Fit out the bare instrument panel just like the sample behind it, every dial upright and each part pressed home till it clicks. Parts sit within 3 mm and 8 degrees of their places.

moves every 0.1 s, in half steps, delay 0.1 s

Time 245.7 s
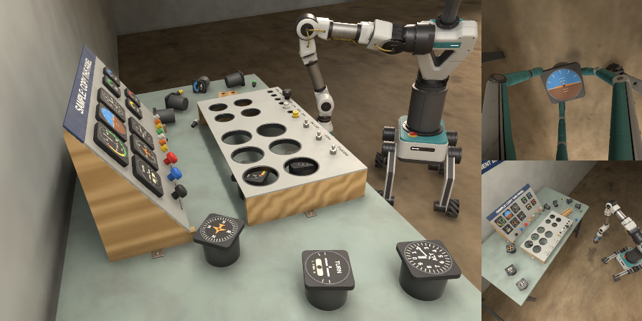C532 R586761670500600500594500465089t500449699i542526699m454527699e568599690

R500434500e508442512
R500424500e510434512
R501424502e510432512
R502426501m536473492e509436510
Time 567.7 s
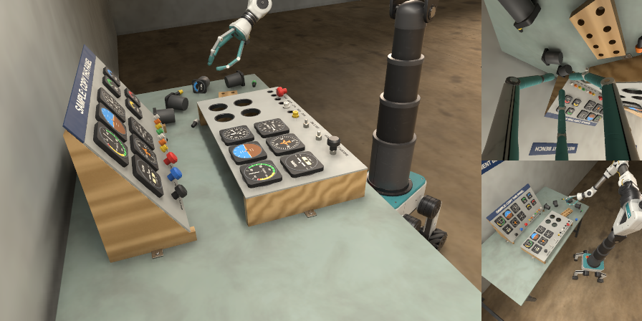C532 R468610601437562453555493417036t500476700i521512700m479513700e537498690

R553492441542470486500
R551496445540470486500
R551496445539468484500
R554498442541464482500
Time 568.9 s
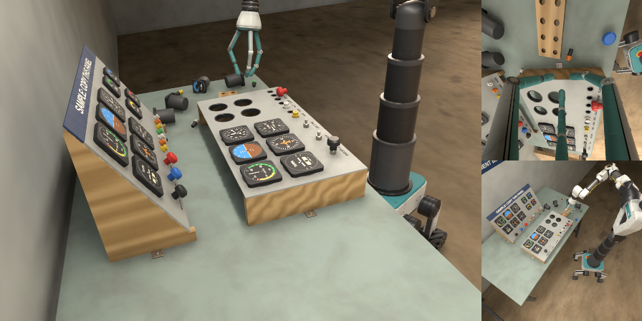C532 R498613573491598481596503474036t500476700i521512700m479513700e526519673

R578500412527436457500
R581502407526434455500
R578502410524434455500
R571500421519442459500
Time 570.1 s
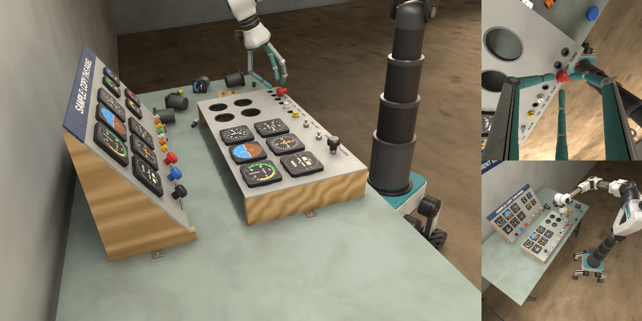C532 R521613552534593510589464527036t500476700i521512700m479513700e515536634

hold
R509516503500496500500
R516534506500494500500
R523548508500494500500
R521548508t500504500i498499500m503498500
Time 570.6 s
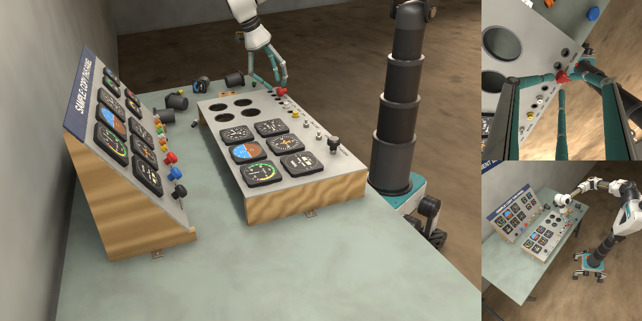C532 R522617553534593511589464529036t500476700i521512700m479513700e516538634

R518536505t500510500i493496500m508495500
R511520503t500502499i498499499m502499499
Rt500509497i489493497m511494497
Rt500516494i479488492m521487492
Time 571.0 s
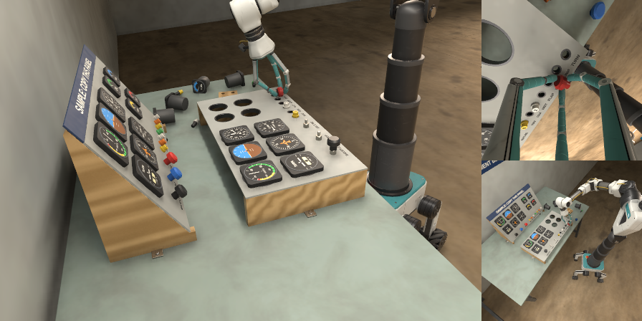C532 R524622554534593511588464530026t500481699i517510699m483510699e517540635

Rt500525491i470483487m530482486
Rt500525490m528481486
Ri473483487m528481486
R504496499498498501500i472482487m528480486
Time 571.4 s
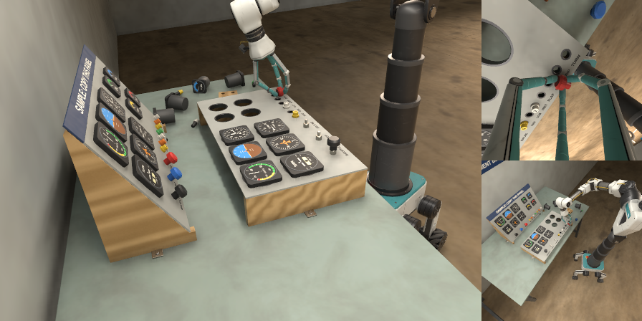C532 R524623554534593511589464530018t500485698i513508698m487510698e517540635

R500476500490494503500t500525491i471482486m529479485
R498458499481490508500
R496456501472486510500
R501468504466484512500
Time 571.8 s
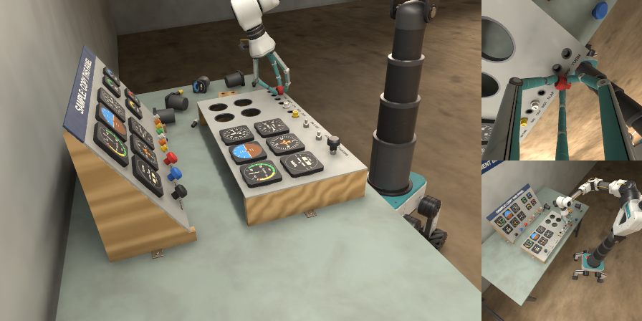C532 R523619553532595506588468535018t500485698i512508698m487509698e517538640

R506484505460480514500
R510492505455478517500
R512496507448474522500i472481486m528478485
R513498509445472525500
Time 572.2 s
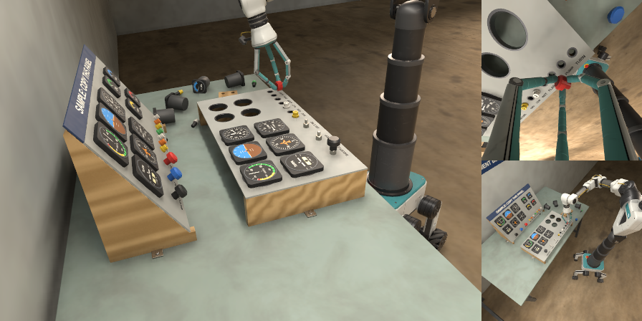C532 R523617553524596488585484550018t500485698i512508698m487509698e520534653

R512496507447474526500
R512498505455476526500
R512498505458478527500
R514500504457478529500
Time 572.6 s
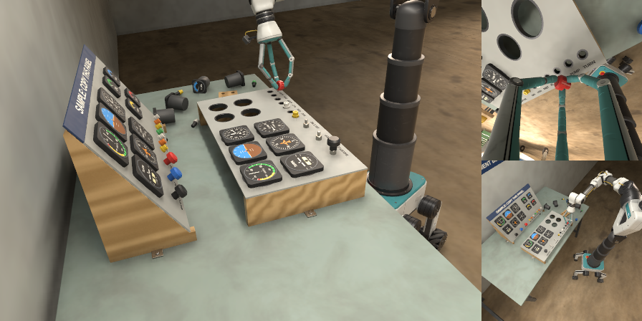C532 R524617552515592464577512562018t500484698i512508698m487509698e525528668

R514502504452478535500
R514502504451478539500
R516502504457480538500m528477485
R516500504462482534500
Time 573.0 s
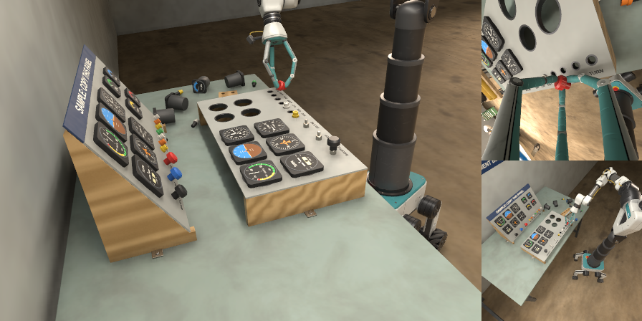C532 R524617551503582443564542564018t500484698i512508698m487509698e531523678

R515500502466484533500
R515500500468486534500
R517502501468486534500
R519504501469488536500e574562541
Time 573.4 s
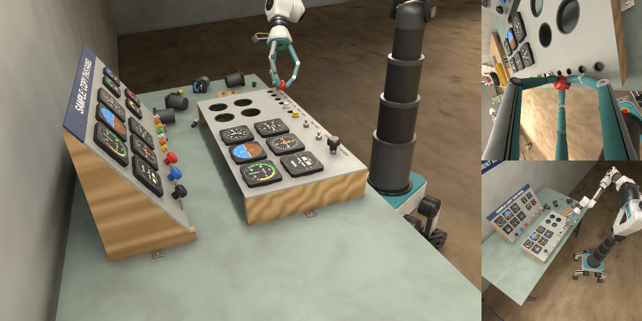C532 R525616551494569428549565558018t500484698i512508698m486508698e537526684

R517506501471488536500i474480486
R515508502473490537500
R511508503474492539500
R508510506472494540500
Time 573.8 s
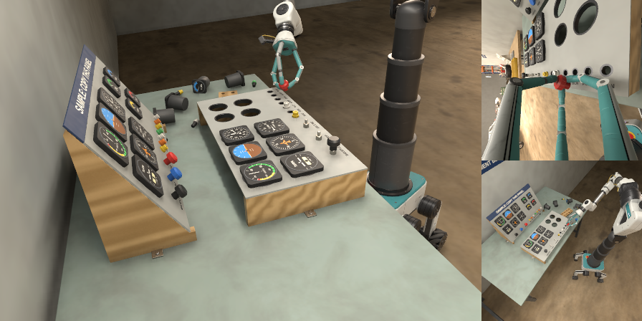C532 R527616549487554417531582549018t500484698i512507698m487508698e553540690

R507518508474496539500
R504528507477498534500
R504534505484498523500
R502534501491500513500
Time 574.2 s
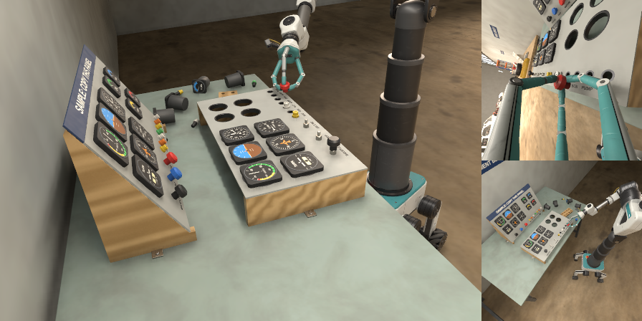C532 R527618550480539410512592537018t500484698i512507698m487508698e585561689

R501526498m527477485
hold
hold
hold
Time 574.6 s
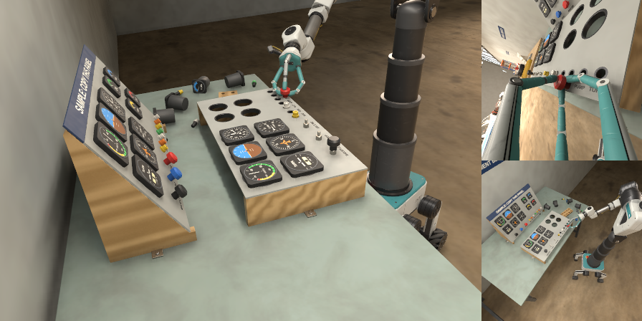C532 R527622550478536409509593535018t500483699i512507698m486507698e590566686

hold
hold
Ri475480487
R501500496
hold
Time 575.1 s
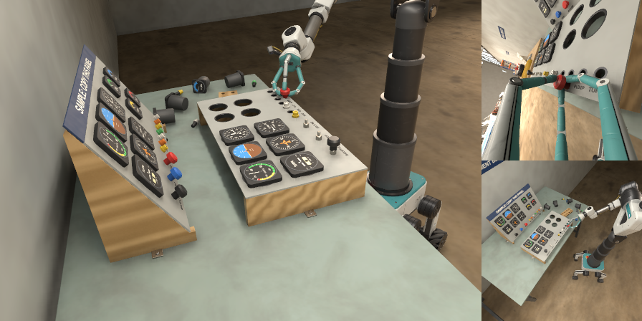C532 R527622550478536409509593535018t500483699i512506698m486507698e590566686

hold
hold
Rt500522492i480485490m522482489
Rt500508497i492494497m508493497
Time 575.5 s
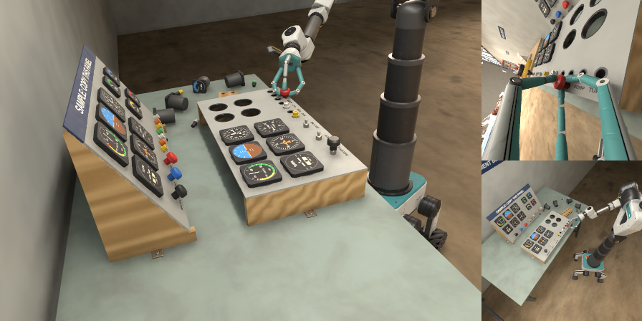C532 R527622550478536409509593535018t500482699i512506698m486507698e590566686

Rt500499500i500501500m499500500
Ri501501500m499501500
Rt500499500i501501500m499501500
Rt500499500i502501500m499501500
Rt500498500i503501500m497502500
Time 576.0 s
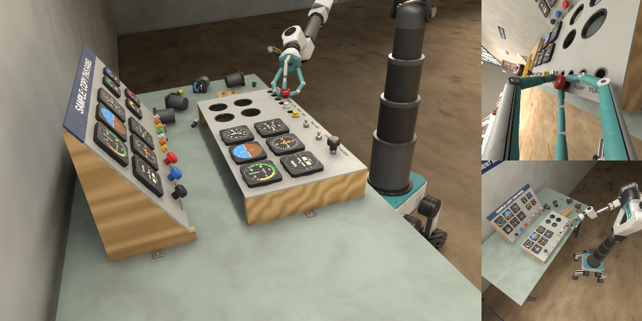C532 R527622550478536409509593535023t500479699i514508698m484508698e590566686

Rt500498500i502501500
Rm499501500
Rt500500499
Rt500501500
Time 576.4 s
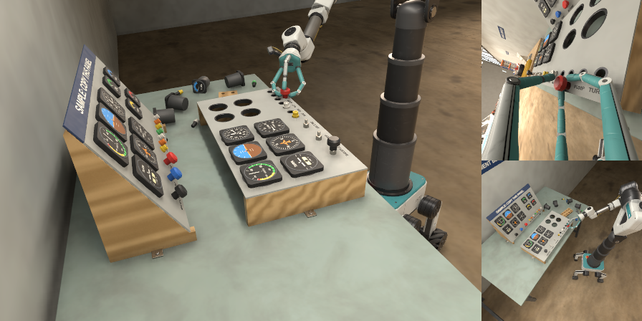C532 R527622550478536409509593535028t500477699i516508698m482510698e590566686

R500498500
Ri501501500
R501498502
R504496505
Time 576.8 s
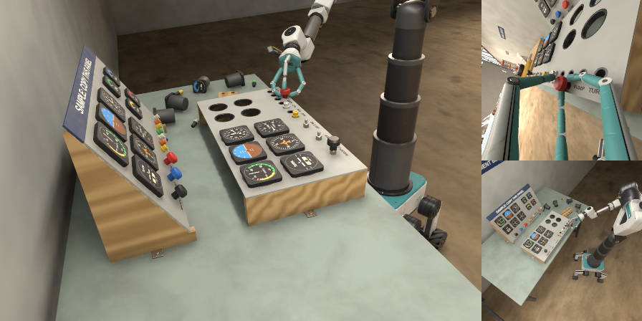C532 R527622550478536409509593535028t500478699i516508698m482510698e590566686

R511486524
R517472545
R526458553i501501500m499500500
R535454548
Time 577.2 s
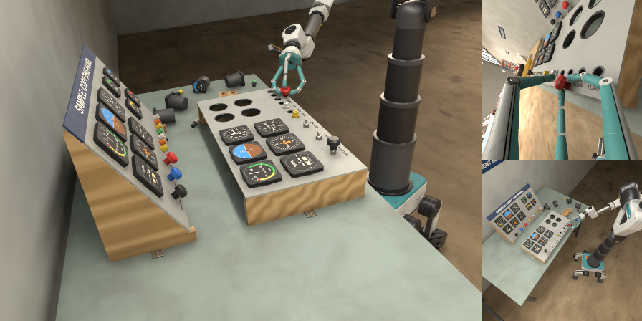C532 R529620555478536409509593535028t500478699i517509698m482510698e593561690

R544466543t500499500i502502501m499501501
R550484542t500497500i504502501m497502501
R549516540t500491500i508505501m493505501
R544540535m493505500
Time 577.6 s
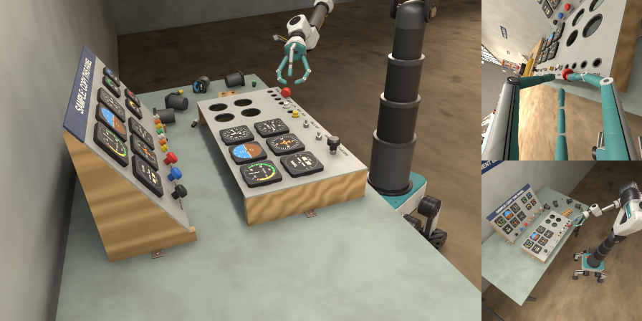C532 R535615562478536409509593535035t500476699i520511699m479511699e602556695

R530542523i505503500
R515526510
Ri501501500
hold
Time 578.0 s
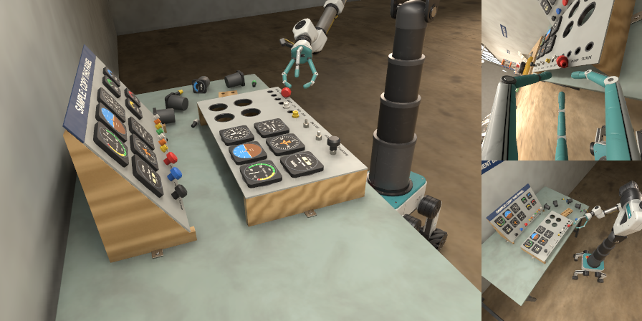C532 R540621566478536409509593535049t500469699i527515699m473515699e610558693

hold
hold
B500503499
B499509496
